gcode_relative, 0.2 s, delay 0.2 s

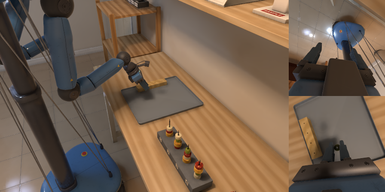R 446 -234 104, 45 -21 -87, -44 -90 -1, 20. L 180 222 132, 0 0 -100, 0 -100 0, 94. Base. Camera -166 -1077 816, 46 65 -60, 80 -60 -4

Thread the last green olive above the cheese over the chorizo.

T1 G91 G1 X-29.9 Y-46.6 Z20.8 A0.0 B0.0 C-11.6 S18.9
